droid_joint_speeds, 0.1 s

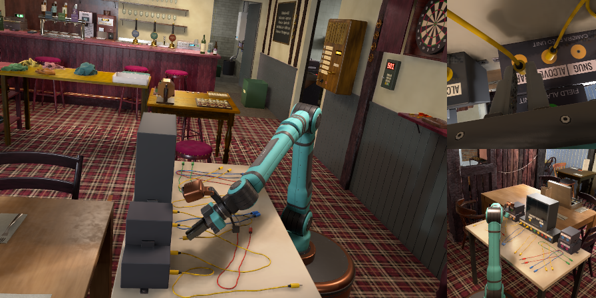R joints -41 12 103 -55 39 79, 749 446 72, 75 -2 -66, 3 100 0, 12. Camera 1056 1527 767, -32 -89 -32, -95 30 12

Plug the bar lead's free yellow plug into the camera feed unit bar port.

[0.00, 0.12, 0.02, -0.20, 0.07, 0.34, 1.00]
